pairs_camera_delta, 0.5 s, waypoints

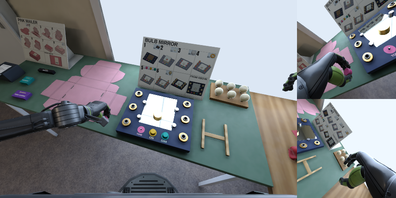R 480 -16 402, 0 63 78, -19 -76 62, 45, tips 15 17 125, 24 77 126, 7 77 126, -10 40 66, -22 39 59. L -205 92 586, -1 62 79, -22 77 -60, 17, tips 16 -31 124, 24 -62 125, 6 -64 125, -10 -43 56, -22 -42 51. Base. Head 0 52. Camera 610, 0 -62 -78

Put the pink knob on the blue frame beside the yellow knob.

R: position x=+0 y=+0 z=+1 rotation rx=+0.0 ry=+0.0 rz=+0.0 grip=-1 thumb thumb_x=+1 thumb_y=+0 thumb_z=+0 index index_x=+0 index_y=+0 index_z=+0 middle middle_x=+0 middle_y=+0 middle_z=+0 ring ring_x=+0 ring_y=+0 ring_z=-1 little little_x=+1 little_y=+0 little_z=+0 | L: position x=+130 y=+8 z=-14 rotation rx=-0.3 ry=+23.5 rz=+29.4 grip=-15 thumb thumb_x=+0 thumb_y=-12 thumb_z=-4 index index_x=-1 index_y=+4 index_z=-1 middle middle_x=+0 middle_y=+8 middle_z=-3 ring ring_x=+0 ring_y=+0 ring_z=+0 little little_x=+0 little_y=+0 little_z=+0 | base forward=+0 left=+0 turn_left=+0.0
